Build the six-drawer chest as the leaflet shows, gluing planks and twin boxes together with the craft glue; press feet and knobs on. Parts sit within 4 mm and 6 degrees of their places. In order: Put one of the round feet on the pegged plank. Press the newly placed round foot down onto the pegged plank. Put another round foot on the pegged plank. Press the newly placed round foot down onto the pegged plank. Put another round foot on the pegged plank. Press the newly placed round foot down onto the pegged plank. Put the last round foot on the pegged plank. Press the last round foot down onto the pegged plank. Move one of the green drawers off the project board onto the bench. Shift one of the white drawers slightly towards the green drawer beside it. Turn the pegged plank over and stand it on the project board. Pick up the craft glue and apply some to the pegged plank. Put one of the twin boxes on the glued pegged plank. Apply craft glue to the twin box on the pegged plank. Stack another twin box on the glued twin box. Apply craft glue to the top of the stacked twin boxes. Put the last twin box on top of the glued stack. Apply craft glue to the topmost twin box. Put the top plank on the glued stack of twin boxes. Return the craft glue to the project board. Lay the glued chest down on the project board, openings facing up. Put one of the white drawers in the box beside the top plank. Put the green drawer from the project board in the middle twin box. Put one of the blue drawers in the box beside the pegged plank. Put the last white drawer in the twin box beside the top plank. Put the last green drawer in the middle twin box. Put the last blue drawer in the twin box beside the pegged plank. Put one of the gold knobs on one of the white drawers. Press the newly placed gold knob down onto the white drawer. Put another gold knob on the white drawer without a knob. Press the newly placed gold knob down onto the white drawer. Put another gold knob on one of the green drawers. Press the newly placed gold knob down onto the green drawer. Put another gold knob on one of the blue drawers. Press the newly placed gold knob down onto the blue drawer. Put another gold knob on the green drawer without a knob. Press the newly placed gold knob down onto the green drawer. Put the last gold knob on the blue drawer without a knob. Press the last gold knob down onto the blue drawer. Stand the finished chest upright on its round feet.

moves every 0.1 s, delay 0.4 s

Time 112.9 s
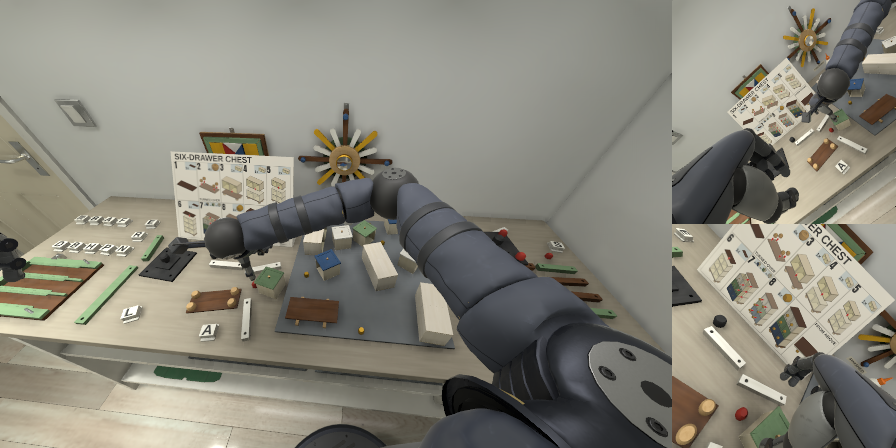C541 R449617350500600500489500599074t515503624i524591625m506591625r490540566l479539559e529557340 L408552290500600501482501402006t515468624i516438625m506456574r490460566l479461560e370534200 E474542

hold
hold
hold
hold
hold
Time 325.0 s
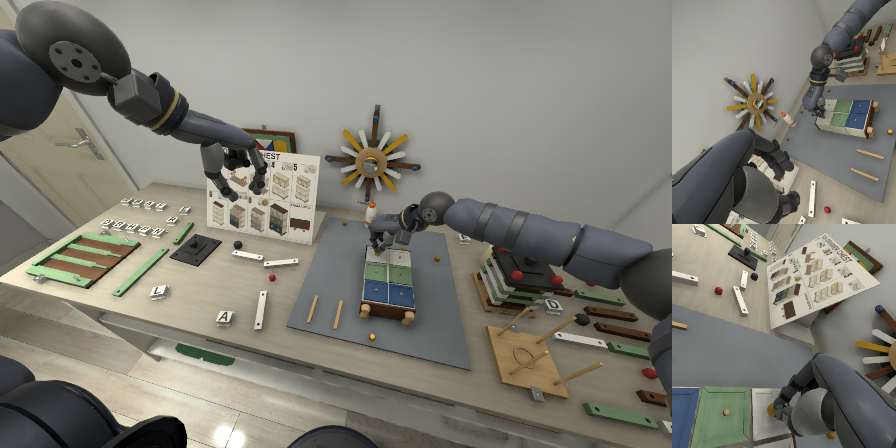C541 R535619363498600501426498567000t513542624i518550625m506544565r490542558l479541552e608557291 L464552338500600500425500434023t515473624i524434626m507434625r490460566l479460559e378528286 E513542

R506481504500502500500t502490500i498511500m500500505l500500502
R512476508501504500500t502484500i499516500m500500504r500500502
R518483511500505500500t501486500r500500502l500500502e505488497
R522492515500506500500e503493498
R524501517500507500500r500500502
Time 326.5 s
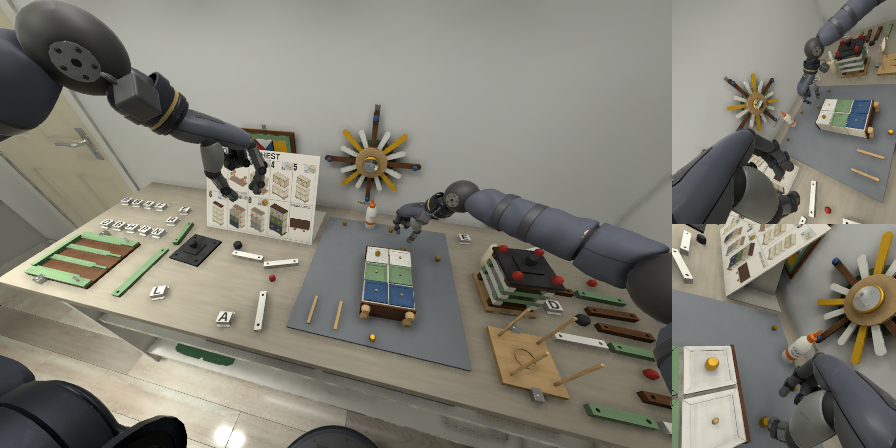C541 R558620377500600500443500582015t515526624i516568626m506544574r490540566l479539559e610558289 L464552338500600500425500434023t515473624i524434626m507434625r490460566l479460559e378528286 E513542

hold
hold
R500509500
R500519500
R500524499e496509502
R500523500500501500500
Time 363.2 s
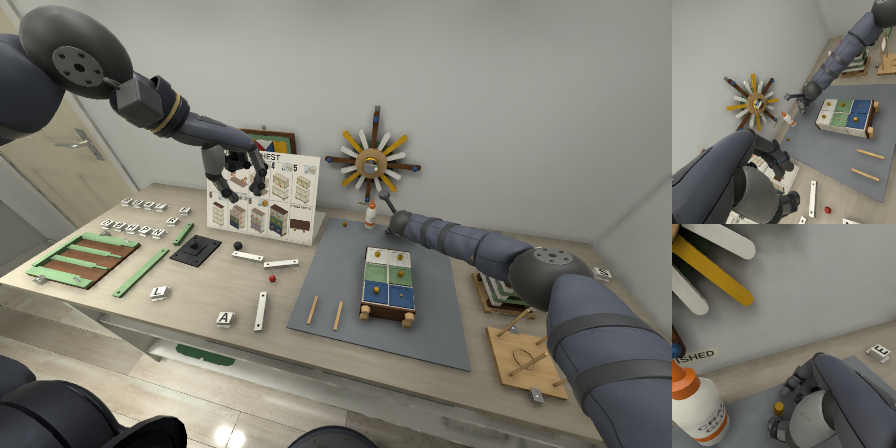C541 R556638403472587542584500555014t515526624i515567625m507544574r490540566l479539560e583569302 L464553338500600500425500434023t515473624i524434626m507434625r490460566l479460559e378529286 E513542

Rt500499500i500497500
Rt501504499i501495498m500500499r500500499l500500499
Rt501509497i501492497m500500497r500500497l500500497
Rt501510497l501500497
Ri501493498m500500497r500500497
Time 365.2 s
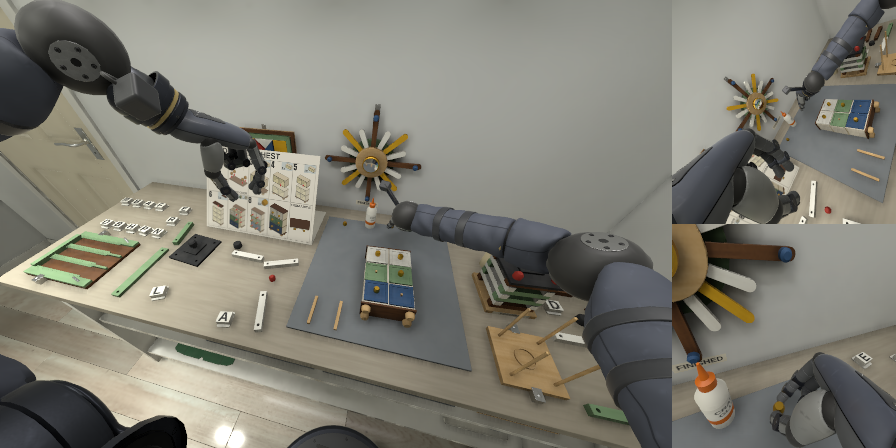C541 R553624395471586541582500557004t515533624i516559626m507545563r490541557l478541552e593558299 L464552338500600500425500434023t515473624i524434626m507434625r490460566l479460559e378528286 E513542

R487489469500496500500e511491493
R487491467500495500500e509492494
R486493466499495500500e510492493
R486493465499495501500e508493494
R486497463500495500500
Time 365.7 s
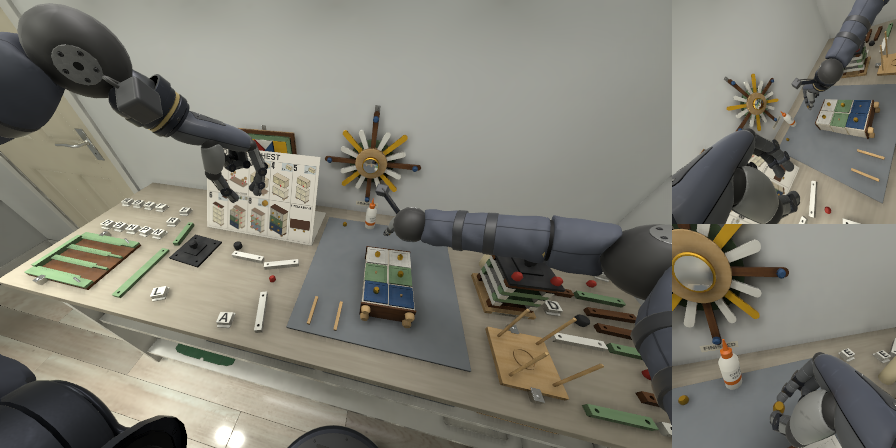C541 R545616377468587539577500564004t515533624i516559626m507545562r490543556l478542551e602552295 L464553338500600500425500434023t515473624i524434626m507434625r490460566l479460559e378529286 E513542

R485498464500495500500
R486505468499496500500
R489510475500496500500e501505500
R494516484e500506501
R498519493
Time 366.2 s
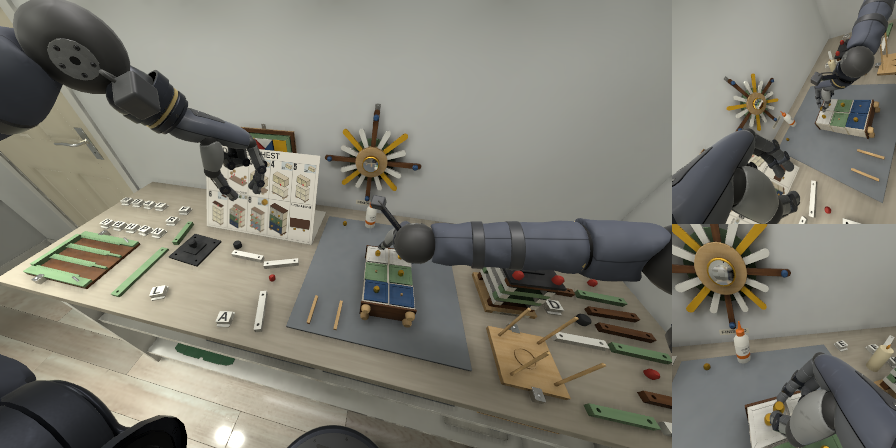C541 R538611358465586536571499571004t515533624i516559626m507545562r490543556l478542551e607547291 L464551338500600500425500434023t515473624i524434626m507434625r490460566l479460559e378528286 E513542

R499513499
R500505500
hold
R500500500
R500501500
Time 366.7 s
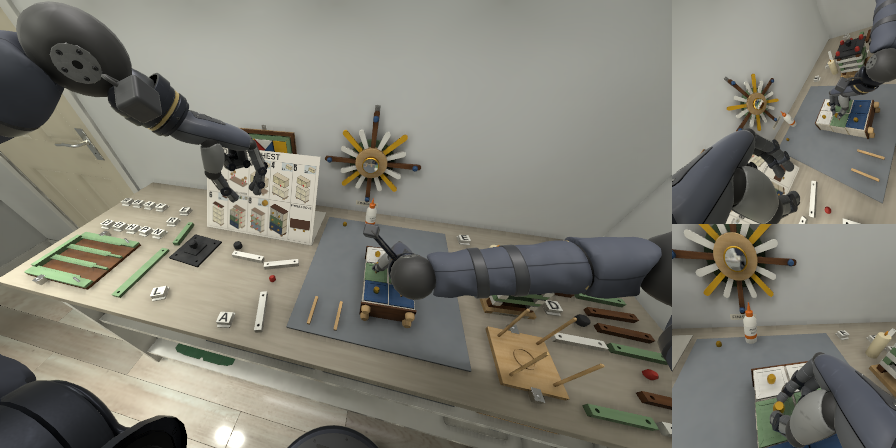C541 R533617347463586534567499574004t515533624i516559626m507545562r490543556l478542551e607551292 L464552338500600500425500434023t515473624i524434626m507434625r490460566l479460559e378529286 E513542

R500504500
R500507499501500500500
R500507499
R500506500
R500504500
hold
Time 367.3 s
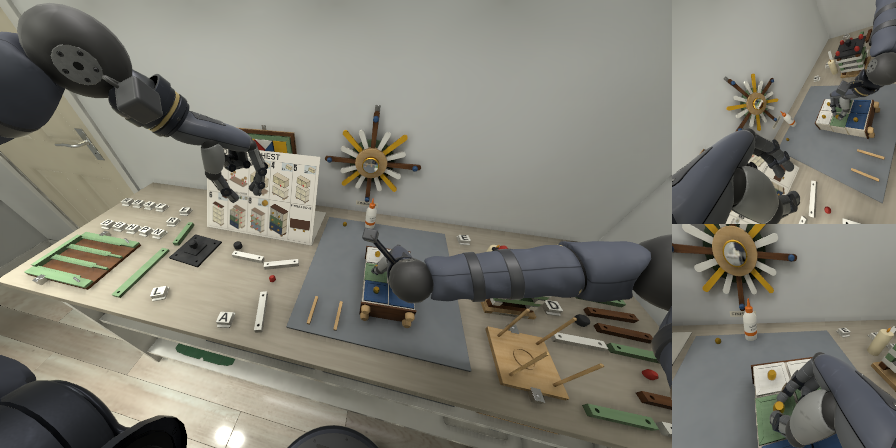C541 R532619347463586534567500574004t515533624i516559626m507545562r490543556l478542551e607553292 L464552338500600500425500434023t515473624i524434626m507434625r490460566l479460559e378529286 E513542

hold
Rt501504499i501496499
Rt500499500i500499500
Rt500498500i500501500
Rt500497500i500503500
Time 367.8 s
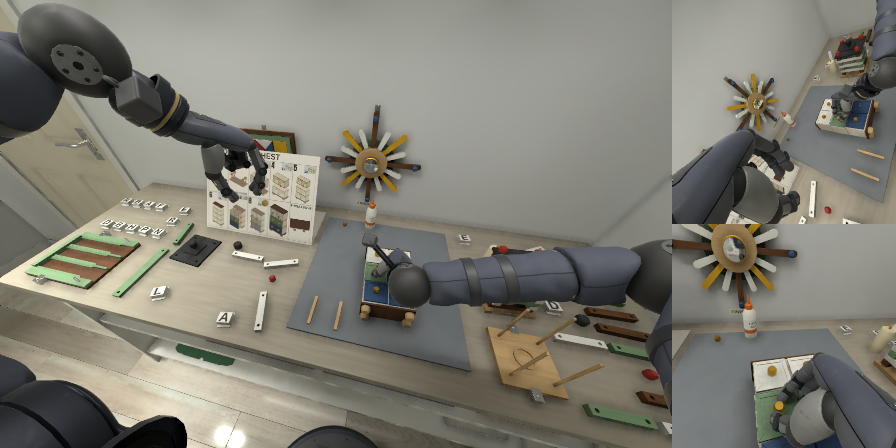C541 R532622347463586535567499574004t515533624i516559626m507545562r490543556l478542551e606555292 L464552338500600500425500434023t515473624i524434626m507434625r490460566l479460559e378529286 E513542

Rt500497500i499504500
Rt500496500i499507500m500500502r500499502l500499501
Rt500498500m500497504r500500504l500499503
Ri500503499m500499505r500499504l500499503
Rm499499508r500497504l501498506
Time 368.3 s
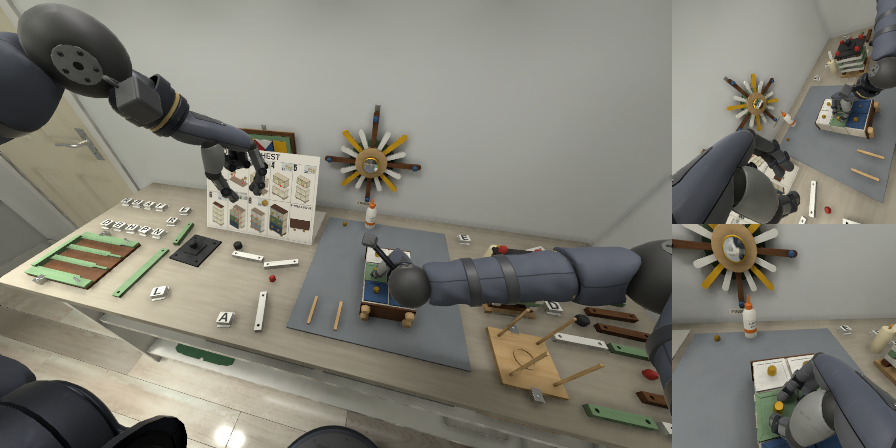C541 R532622347463586535567499574008t515530624i516561626m507545562r490543556l478542551e606555292 L464552338500600500425500434023t515473624i524434626m507434625r490460566l479460559e378529286 E513542

R500500500r500497504l501499504
R500497500499500498500m500500505r500499504l500500503
R499493501497500496500r500501503l500500502
R498491502491500490500m500500502r500500502e485480509
R497492503483500482500r500500502e469472517
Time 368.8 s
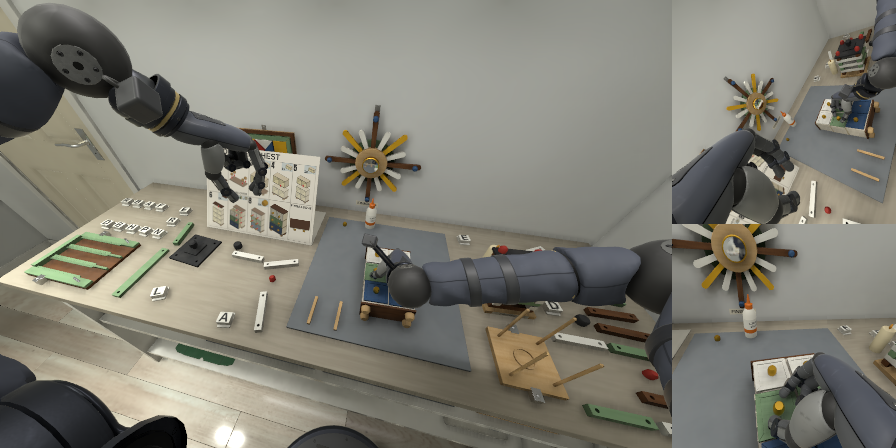C541 R532622347463586535567499574013t515527624i515567625m507543568r490541560l478540555e606555292 L464552338500600500425500434023t515473624i524434626m507434625r490460566l479460559e378529286 E513542

R495493503480500478500l501500501
R495494503482500481500
R497496502487500486500
R499498500491500491500
R500499500495500495500t500504500i500496500
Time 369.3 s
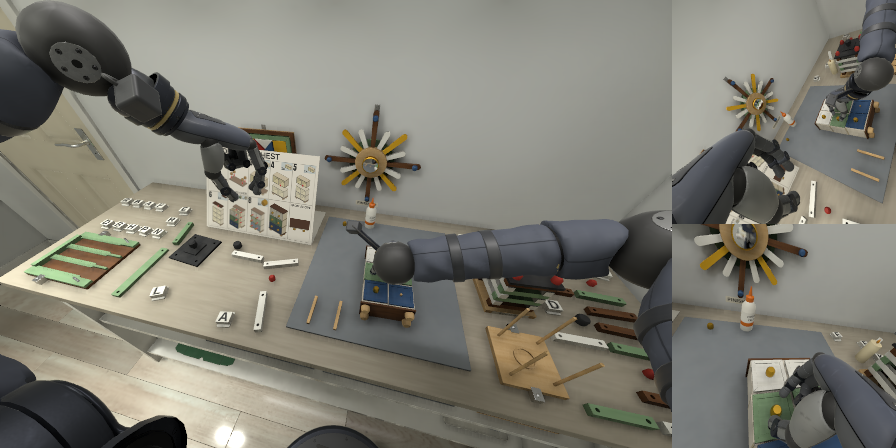C541 R532619347481596518567499574013t515527624i515567625m506543574r490540565l478539559e599547296 L464552338500600500425500434023t515473624i524434626m507434625r490460566l479460559e378528286 E513542

hold
Rt500504500
Rt500503500i500496500
Rt500503500i500496500
Rt500503500i500496500
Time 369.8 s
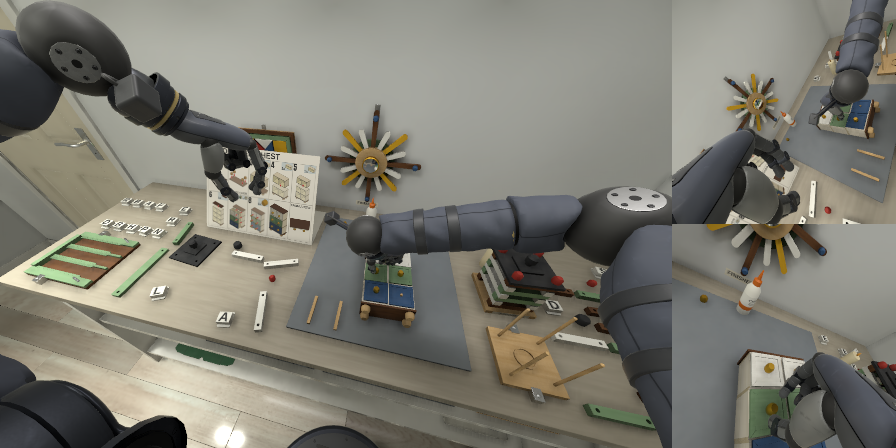C541 R532617347500600500567500575010t515529624i515565625m506543574r490540566l479539560e587543302 L464552338500600500425500434023t515473624i524434626m507434625r490460566l479460559e378528286 E513542

Rt500504500i501496500
Ri501496500
Rt500504500i501496500
Rt500504500i500496500
Rt500504500i500496500
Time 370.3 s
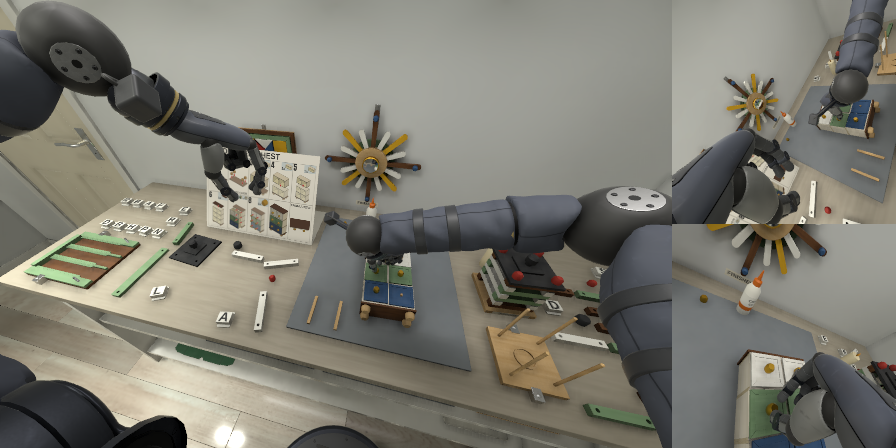C541 R532617347500600500567500575002t515534624i516560625m506543574r490540566l479539560e586542302 L464552338500600500425500434023t515473624i524434626m507434625r490460566l479460559e378528286 E513542

Rt500504500i500496500
R500501500t499504500i500496500
R500504500t500504498i501495498
R500506500t501516494i503483493m500500498r500500498l500500498
R500506500t501509497i502490497m500500497r500500497l501500497
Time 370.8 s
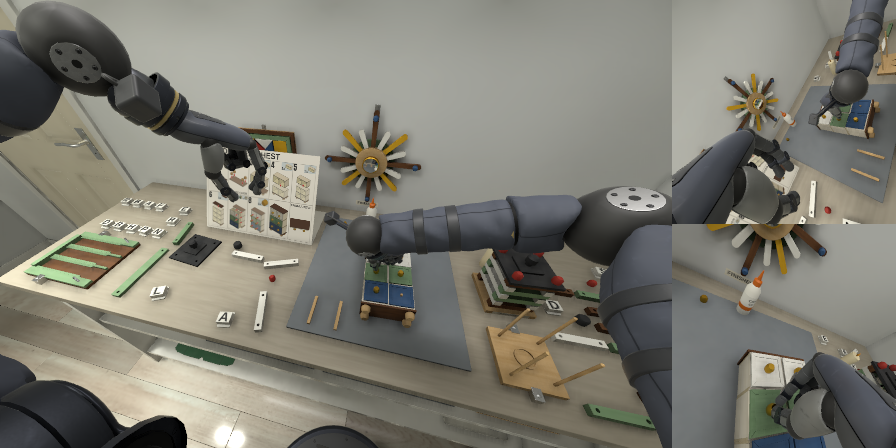C541 R532617347500600500567500575000t515540624i516554626m506543574r490540566l479539560e587542302 L464552338500600500425500434023t515473624i524434626m507434625r490460566l479460559e378528286 E513542

R500506499t501510497i502490497m500500497
R500509499t503522491i504478490m500500497r500500497l500500497
R500511499t505533482i507467480m500500497r500500497
R501513499t505534482m500500497l500500498
R501514499t505528487i506472485m500500497r500500497l501501498
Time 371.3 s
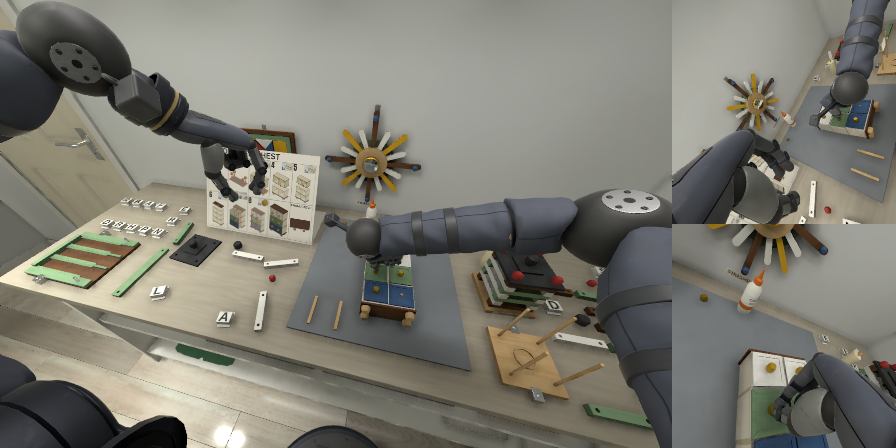C541 R532619347500600500567500575000t515541624i517551626m506543572r490540564l479539557e586543302 L464552338500600500425500434023t515473624i524434626m507434625r490460566l479460559e378528286 E513542

Rt504523490i504477489m500500497l501501498
Rt503518493i503483492m500501498r500501498
Rt503512496i502488495m500501500r500502500l500501500
Rt502507498i501493497m500500502r500501501l500500501
Rt502507498m500500503r500500502l500499502
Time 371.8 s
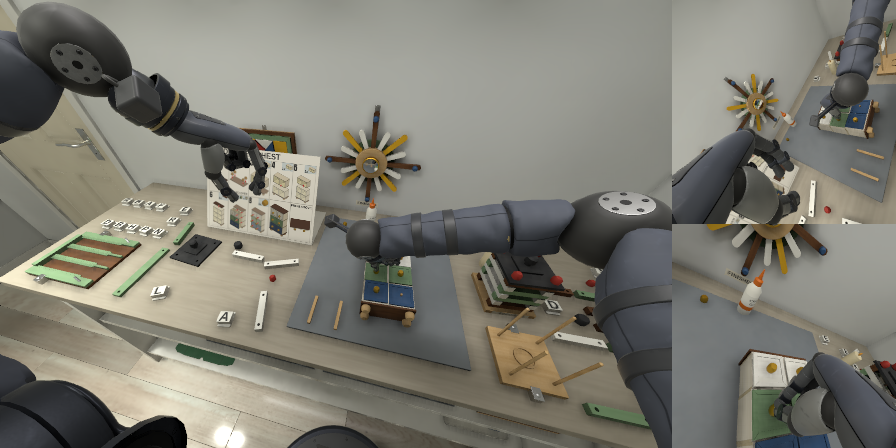C541 R532619348500600501567499574000t513542624i517550625m506543567r490540560l479540554e586544303 L464552338500600500425500434023t515473624i524434626m507434625r490460566l479460559e379529287 E513542

Rm500500503r500500502l500499502
Rr500500502
R501507499t502505498i501494498m500500502l500500502
R501497499t502499500i500501500m500500503r499500502e498494500
R501488499t501492500i498508500m500500504l501499503
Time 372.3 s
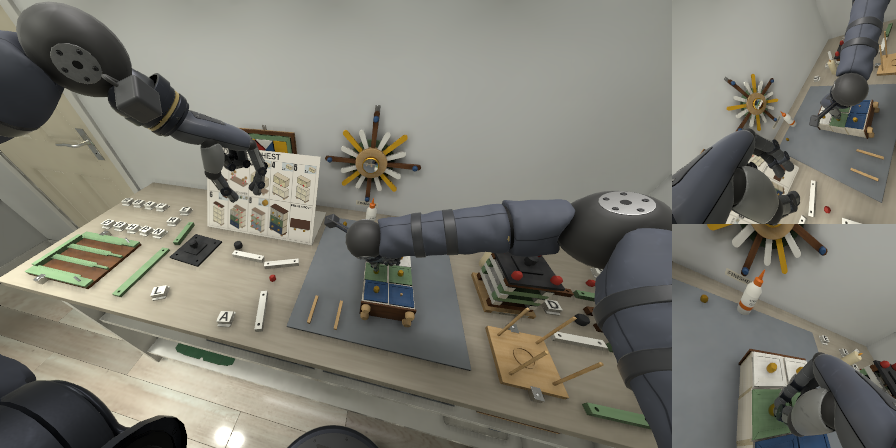C541 R532619348500600501567499574000t513542624i517551625m506544568r490541560l479540555e587544303 L464552338500600500425500434023t515473624i524434626m507434625r490460566l479460559e379529287 E513542

R500481499t501490500i498510500m500500504r500500502
R500483499r500500502l500500502
R500492499r500500502
Rl500500501
Rr500499501
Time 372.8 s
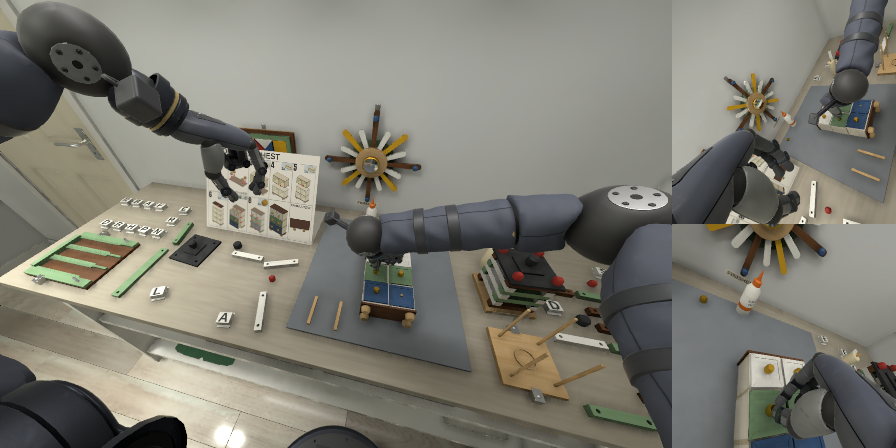C541 R532617347500600500567500575000t515540624i517554625m506544572r490541563l479539557e586542301 L464552337500600500425500434023t515473624i524434626m507434625r490460566l479460559e378528285 E513542

hold
Lt500501500i500498500m500501500
Lt500509502i499488502m499507496
Lt499523502i497474502m498519478
Lt500533499i494468499m499520462
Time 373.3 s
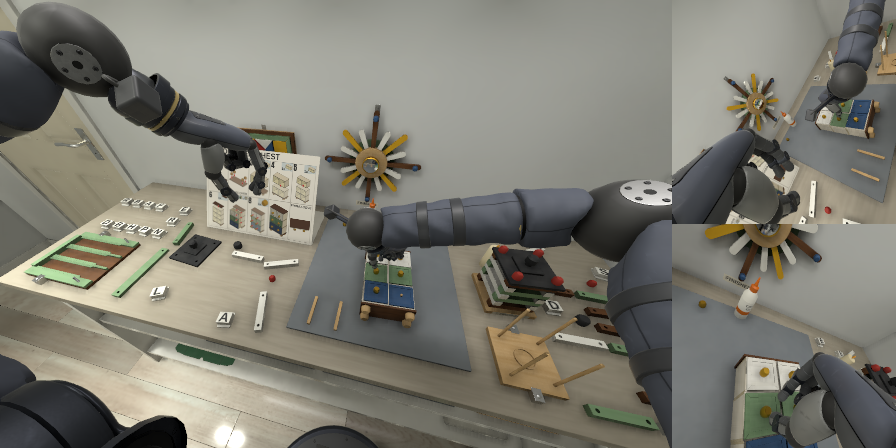C541 R532613347500600500567500575006t515531624i515562625m506544575r490540566l479539560e587540301 L464552337500600500425500434023t515473624i524434626m507434625r490460566l479460559e378528286 E513542

Lt501530497i495473496m499513461
Lm501504474
Lt500508498i496494498m501500488
Lm501500495
Lm500500497
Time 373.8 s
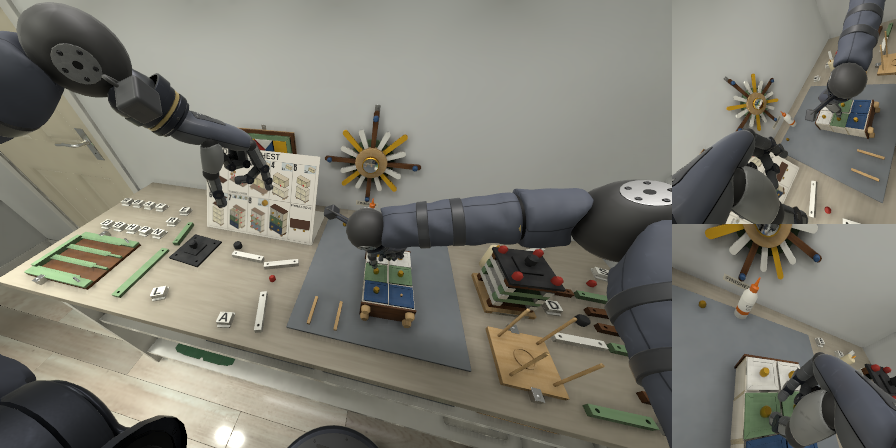C541 R532613347500600500567500575007t515531624i515562625m506544575r490540566l479539560e587540301 L464552337500600500425500434054t515499626i520404627m505455594r490460566l479460559e378529286 E513542

hold
R504495497500498500500 L503504500500496499500t500487502i500508502m500500499
R512487492500493500500 L507511501500489496500t500484502i500511502
R522476485500488500500 L512519504499482493500t500486501i500512501
R531466478500483500500e545475470 L518525506499475490500t500491500i500511500
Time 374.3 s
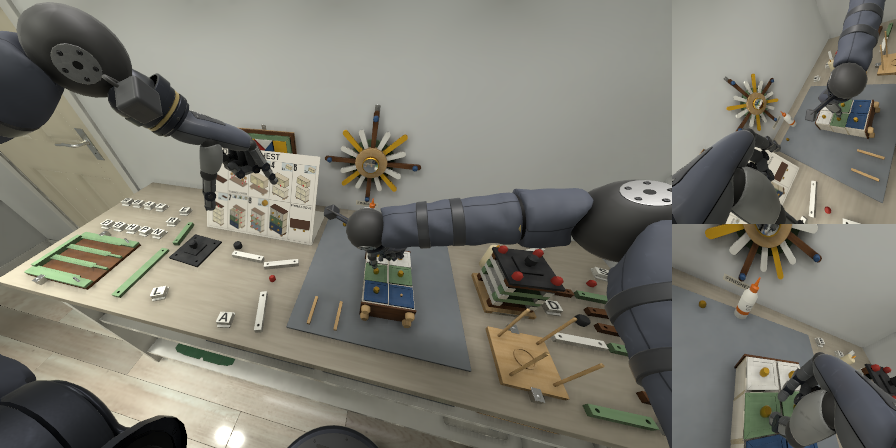C541 R532613347500600500567500575007t515531624i515562625m506544575r490540566l479539560e587540301 L464552338500600500425500434071t515512623i515394624m506456575r490460566l479460559e378529286 E513542

R535460475500479500500e553473459 L522527509499473489500t500491499i500510499
R537459473500478500500e554478451 L522525512499475491500t500489500i500511500
R537458473500478500500 L522524517499478492500t500489500i500512500
R537458474499478500500 L523525521498479493500t500490500i500512500
R537459474499478500500 L525526526498479494500t500492500i500512500
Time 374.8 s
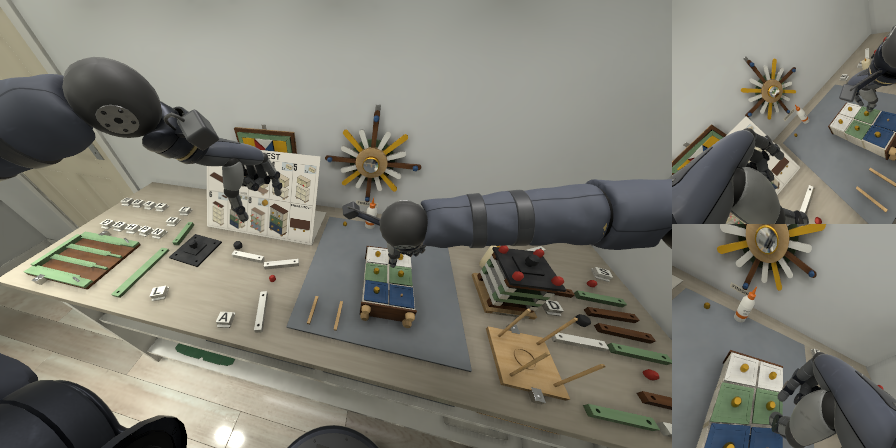C541 R542601340500600500550500587007t515531624i515562625m506544575r490540566l479539560e600533293 L470561340512599500449506414045t515494625i515411626m506456574r490460566l479460559e379529286 E513542

R537459474500478500500 L526527530498479495500t500492500i500505500e538482535
R537458474500478500500 L524527531498481495500t500497500i500505500e539488534
R537458474499478500500 L521525530498484496500t500496500e537494531
R536459475499479500500 L519526532499485497500t500497499i500506499
R534461476499480499500 L520529537499484498500t500499500i500501500
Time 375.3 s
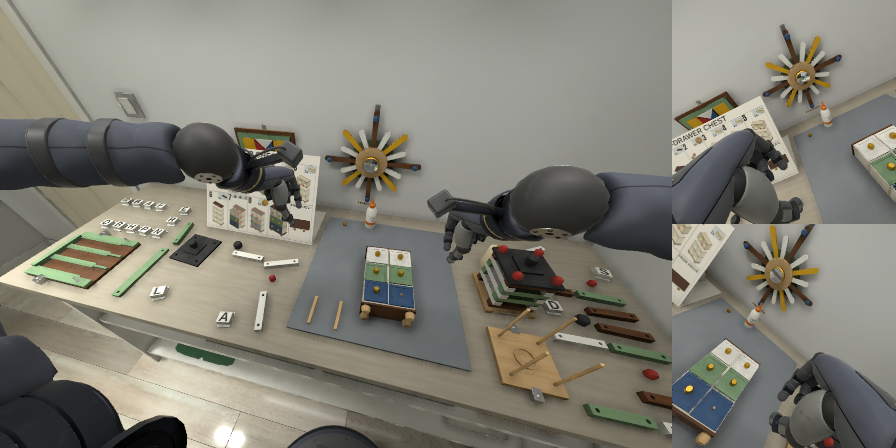C541 R562578325500600500511500599007t515531624i515562625m506544575r490540566l479539560e627526262 L483575351524597504488507401021t515479625i515429625m506457574r490460566l479460559e389522299 E513542

R529468480499482499500 L520530539498485499500
R521478486499487500500 L518529537498487499500e540511525
R512488493499493500500 L516529537499488499500e538513521
R504494497 L514530539499488500500t500499500e539519521
L514534542499488500500e541524520
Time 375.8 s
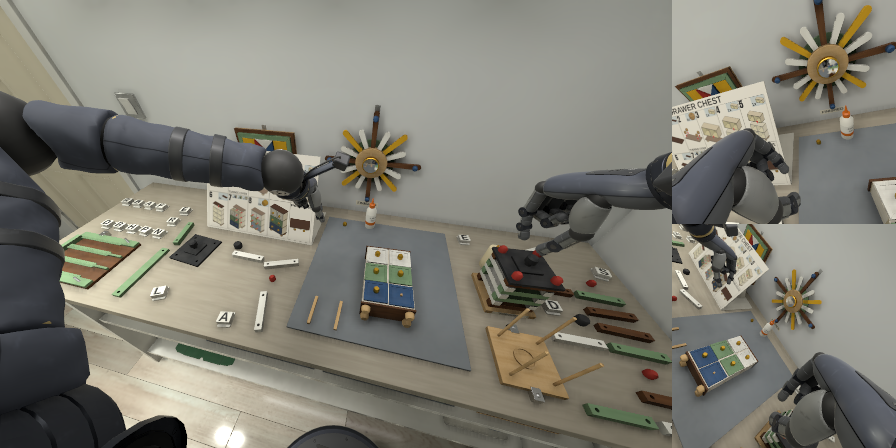C541 R580557311500600501472499596007t515531624i515562625m506544575r490540566l479539560e639534233 L495590369527596508518503402014t515474624i515433625m506457574r490460566l479460559e411520316 E513542

L514537546500488500500e543529518
R500501501500500500500 L513538547500488501500e545534515
L513537546499489501500e547537511
L510531538500491501500
L506522527500494500500
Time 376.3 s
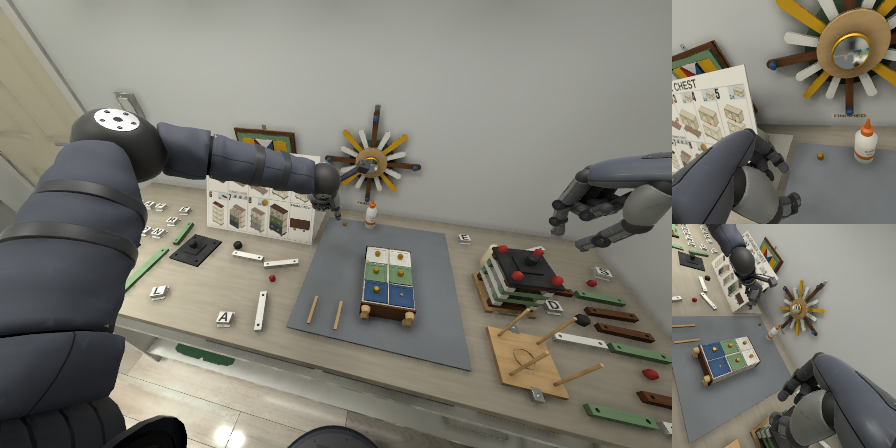C541 R585552308500600500464500593007t515531624i515562625m506544575r490540566l479539560e640536228 L504607391525596511539500408015t515474625i515432625m506457574r490460566l479460559e433529328 E513542

L502512516500496500500
L500504507
hold
L500499500501500500500
hold
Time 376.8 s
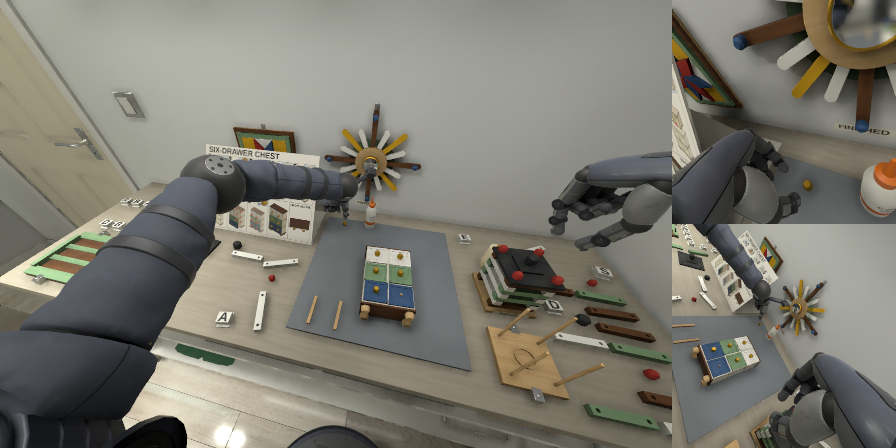C541 R585552308500600500464500593007t515531624i515562625m506544575r490540566l479539560e639536228 L510623410522597513554499416015t515474625i515432625m506457574r490460566l479460559e454547333 E513542

L499499500
hold
L501505501e499509500
Re500499499 L503516503e504521500
L504524504e508525499
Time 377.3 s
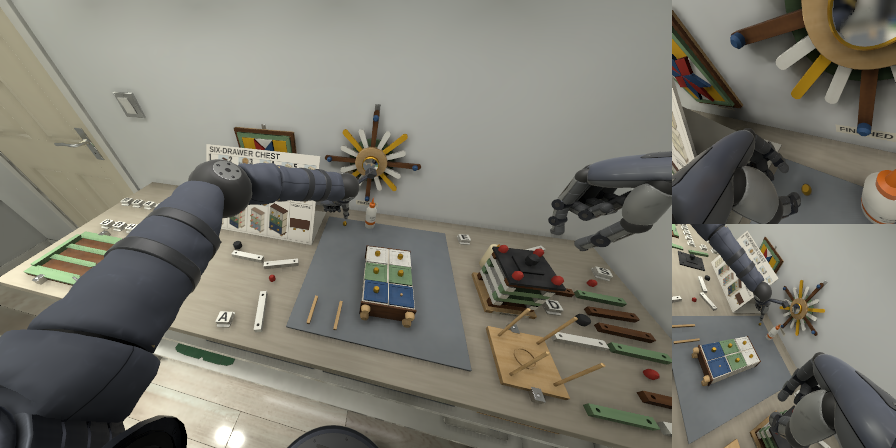C541 R585552308500600500464500593007t515531624i515562625m506544575r490540566l479539560e639536228 L510624411522597514554500416015t515474625i515432625m506457574r490460566l479460559e457549333 E513542

L505524504
L504520504
R500500499 L503516503
L502511501
L501505500
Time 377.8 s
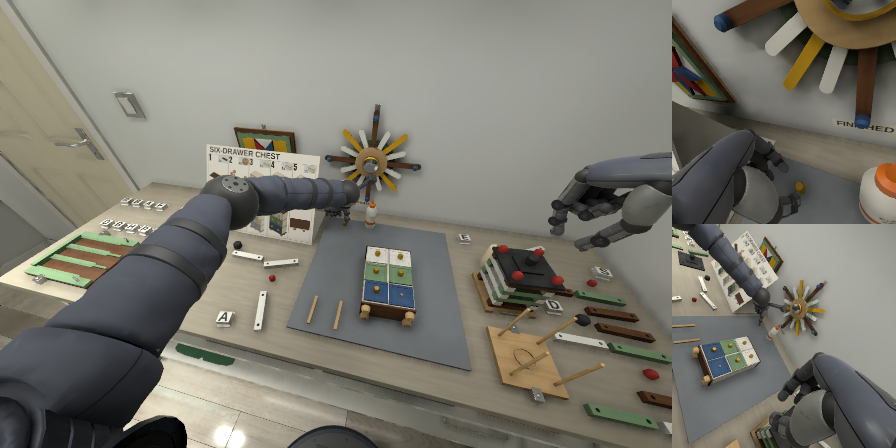C541 R585552308500600500464500593007t515531624i515562625m506544575r490540566l479539560e639535228 L511631412522597514554500416015t515474625i515432625m506457574r490460566l479460559e458556333 E513542

hold
hold
Lt500494500i500505500
hold
Lt500494500i500505500
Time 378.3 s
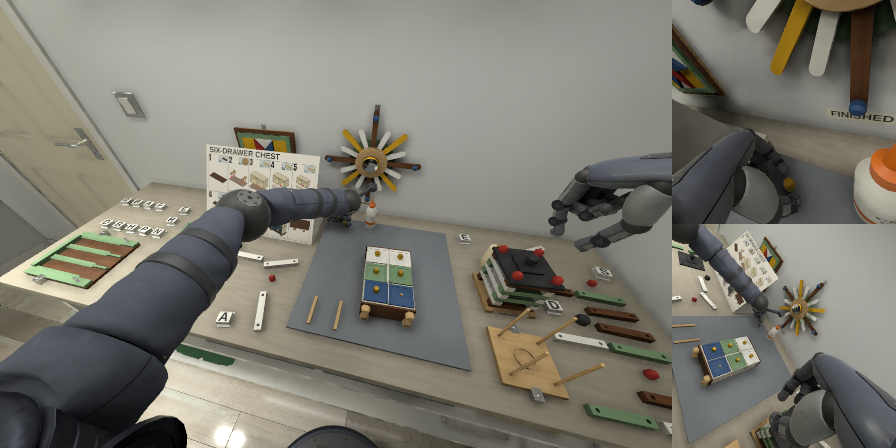C541 R585552308500600500464500593007t515531624i515562625m506544575r490540566l479539560e639535228 L513637413522597514554500416015t515474625i515432625m506457574r490460566l479460559e462562332 E513542

Lt500495500i500506500
Lt499495500i500505500
Lt500495500i501506500
Lt500495498i500505498
Lt501491497i501509497m500500497r500500497l500500498
Lt501491496
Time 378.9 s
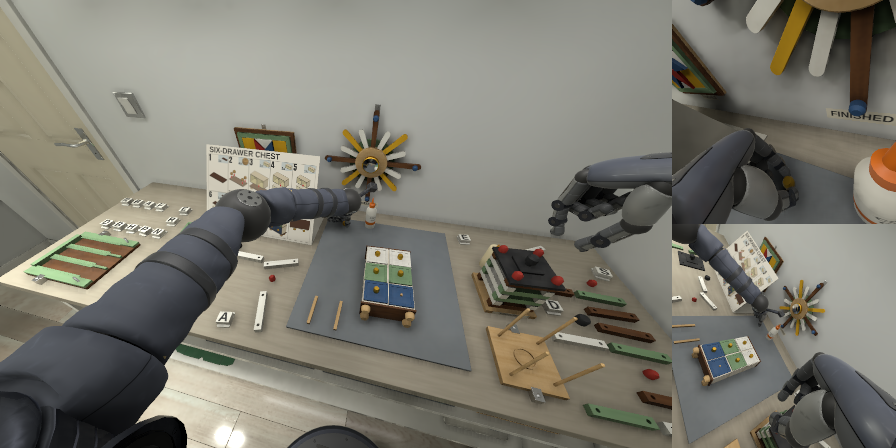C541 R585552308500600500464500593007t515531624i515562625m506544575r490540566l479539560e639535228 L513637413522597514554500416004t515467625i516438626m506457574r490460566l479460559e462562332 E513542

Lt501489497i501510497m500500497r500500497l501500497
L500500500m500500497r500500497
Lt501490497m500500497l501499498
Lt501490497m500500497r500500497l500500498
L500494499
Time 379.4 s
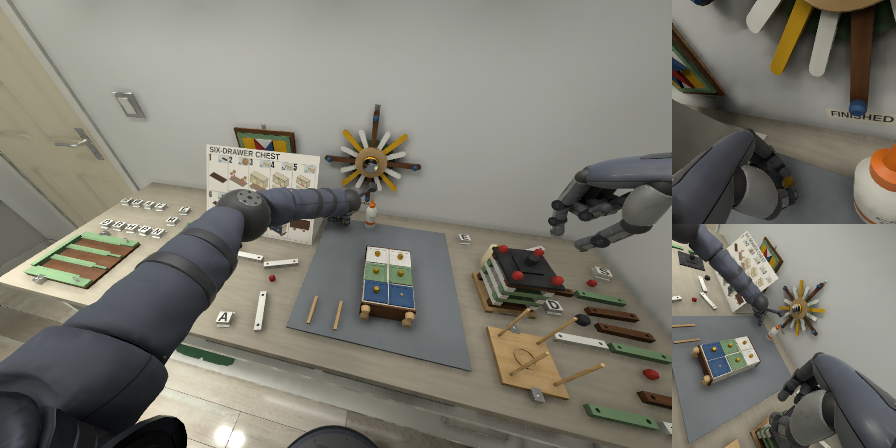C541 R585552308500600500464500593007t515531624i515562625m506544575r490540566l479539560e639535228 L513637413522597514554500416003t515466624i515440626m506456572r490460563l479460557e462562332 E513542

L501482497500501500500m500500497r500499497l500500498
L504475491500505500500
L507476481500509500500m500500497r500499498l500499498e479474503
L511478470500513500500e476473502
L515478461500518500500m500500497r500499498l500499498e473471500
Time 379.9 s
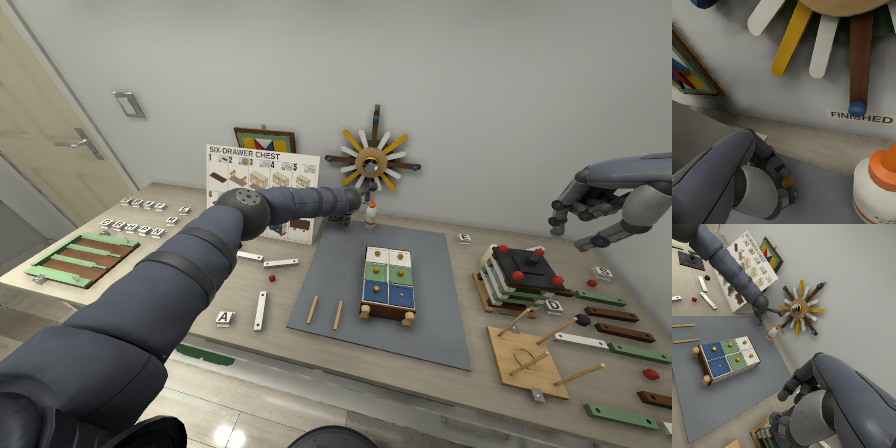C541 R585552308500600500464500593007t515531624i515562625m506544575r490540566l479539560e639535228 L513635413521597514554500416002t515466624i515440626m506456568r490460560l479460554e462561332 E513542

L516481458499519500500
L514484462499517500500
L514487464500517500500m500499499r499498499l500499500
L516486462500518500500
L516487460499519500500e488486497
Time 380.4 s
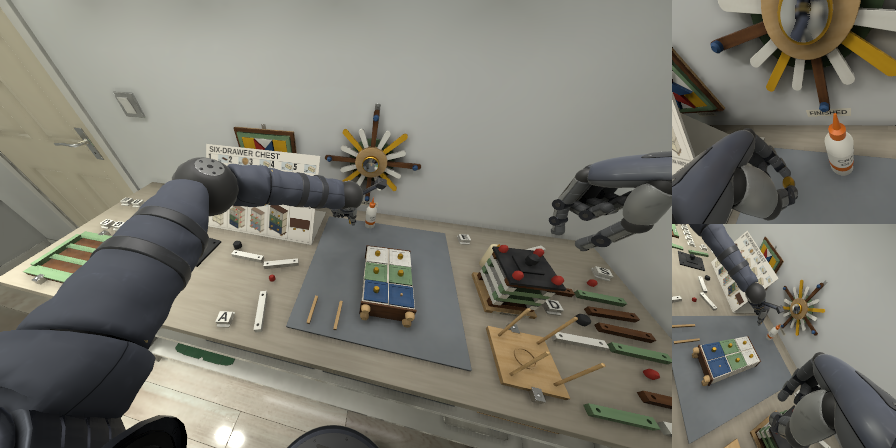C541 R585552308500600500464500593007t515531624i515562625m506544575r490540566l479539560e639536228 L518623398524597509533501406003t515466624i515440626m506456564r490459557l478459551e451548333 E513542

L515489461499518500500e491487497
L515490463499517500500e493488497
L515492464500517500500e495492498
L516493463500517500500e495492498
L516494459499518500500e498492498
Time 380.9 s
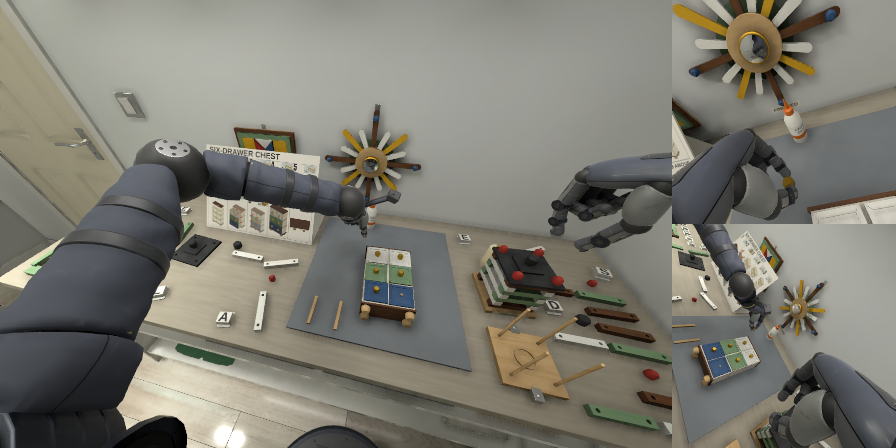C541 R585552308500600500464500593007t515531624i515562625m506544575r490540566l479539560e639535228 L526616379526597502504501400003t515466624i515440626m506455562r490457556l478458551e442540332 E513542

L516494459499519500500
L515496463500517500500
L516498463500517499500
L518500457499520499500e508496500
L517502457499520500500
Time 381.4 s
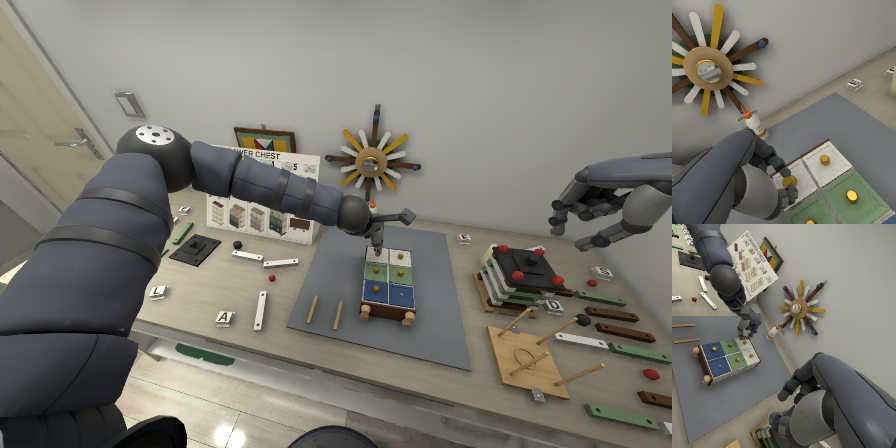C541 R585552308500600500464500593007t515531624i515562625m506544575r490540566l479539560e639535228 L535611356524597492469500405003t515466624i515440626m506455562r490457556l478458551e440535331 E513542

L514506465500516500500
L509513477500510500500
L505518489500505500500
L501517497499502500500
hold
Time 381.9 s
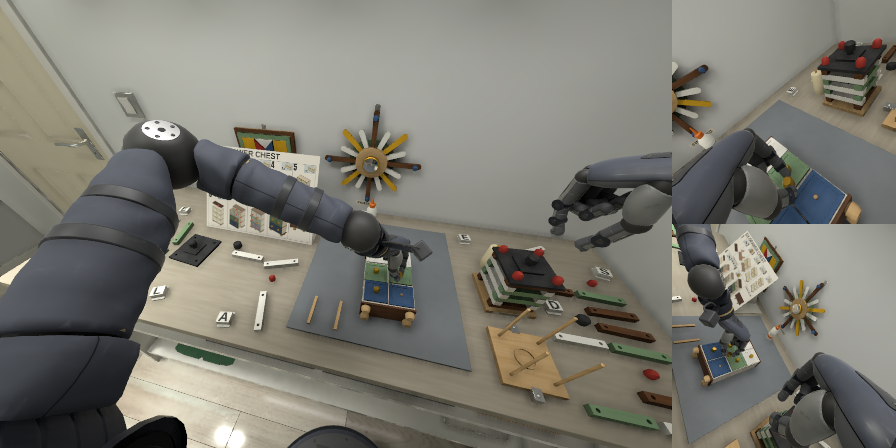C541 R585552308500600500464500593007t515531624i515562625m506544575r490540566l479539560e639535228 L543611334520597484438500421003t515466624i515440626m506455562r490457556l478458551e443533331 E513542

hold
hold
hold
L499504499
L499507499
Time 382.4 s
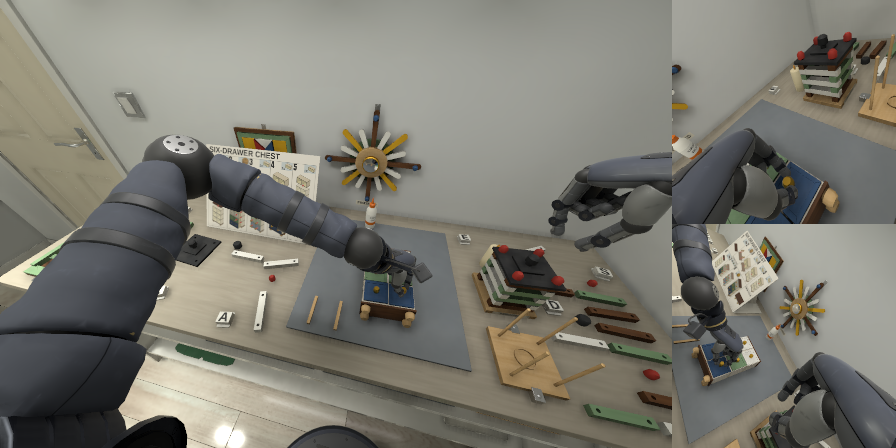C541 R585552308500600500464500593007t515531624i515562625m506544575r490540566l479539560e639535228 L545618329519597482433500426003t515466624i515440626m506455562r490457556l478458551e446539332 E513542

L499508499
L499507500
L500504500
hold
hold
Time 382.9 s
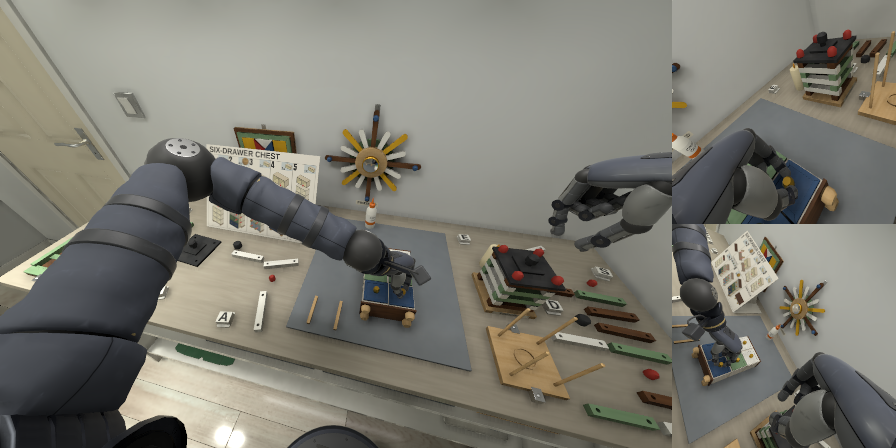C541 R585552308500600500464500593007t515531624i515562625m506544575r490540566l479539560e639535228 L545619329519597482433500426003t515466624i515440626m506455562r490457556l478458551e446540332 E513542

Lt502490497
Lt502493498i501507498
Lt500498499i500502499
Lt500501500i500499500
Lt500502500i500498500
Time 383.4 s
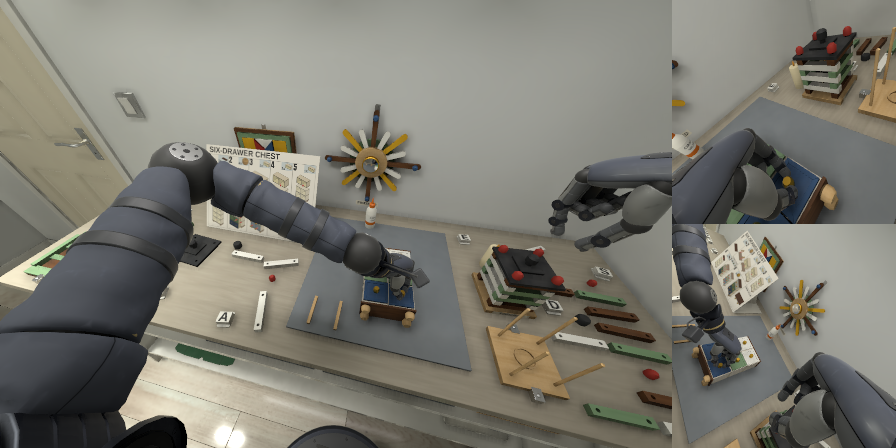C541 R585552308500600500464500593007t515531624i515562625m506544575r490540566l479539560e639535228 L545621329519597482433500426003t515466624i515440626m506455562r490457556l478458551e446541333 E513542

Lt500503500i500497500
Lt500504500i500496500
Lt500505500i500496500m500501505r500502504l501502503
Lt500503500m500501504l500501503
Lm500501508r500502507l500501504
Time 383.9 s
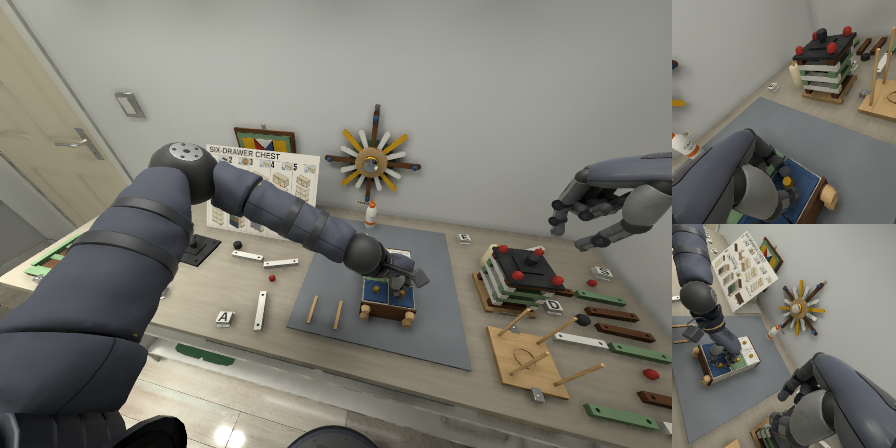C541 R585552308500600500464500593007t515531624i515562625m506544575r490540566l479539560e639535228 L545621329519597482433500426006t515468625i515438626m506455562r490457556l478458551e446541333 E513542

Lm500500505r500500504l500501502
Lm500500503r500500504l501502504
L500496500m500500502e502494499
L500492500m500500502r500500502l501501503
L501489501m500500502r500500502
